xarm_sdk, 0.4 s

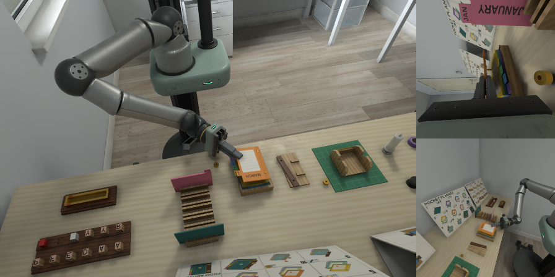R 491 156 71, 77 64 -9, 0 -13 -99, 3. Base. Camera 911 45 717, -62 4 -78, 15 99 -8
arm.set_servo_cartesian([491.1, 156.3, 71.0, -95.0, -5.7, -49.7])
arm.set_gripper_position(24)
base.move(0.0, 0.0, 0.0)

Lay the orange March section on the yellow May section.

arm.set_servo_cartesian([491.2, 156.6, 62.7, -98.1, -9.5, -49.3])
arm.set_gripper_position(1)
base.move(0.0, -0.1, 0.0)
